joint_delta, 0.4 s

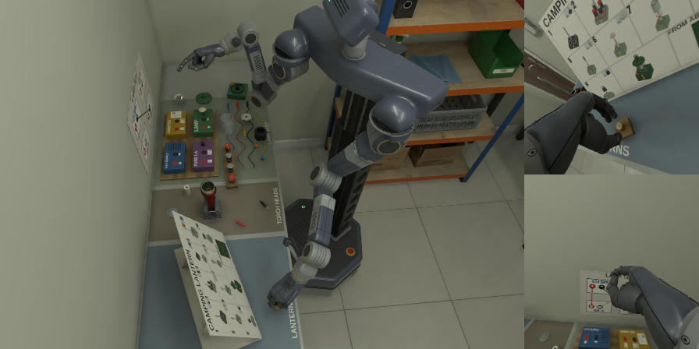R joints 91 35 -14 135 58 -101 31, 325 -440 441, 63 13 -76, 58 -73 36, 0, tips 33 78 95, 29 110 122, 6 40 64, -10 37 59, -22 37 55. L joints -42 30 82 84 -1 -60 -48, 529 267 55, 4 0 -100, -100 5 -4, 26, tips 15 -26 124, 23 -68 125, 7 -67 125, -10 -40 66, -22 -39 60. Torso joints 691. Base. Camera 871 578 1379, -38 -45 -81, -77 64 0

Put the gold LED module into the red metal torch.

Rt501499501i500500500m500500500r500500501l500500500 L507498497477503520497499t499500499i500500500m500500500r500500500l500500500 B500500500
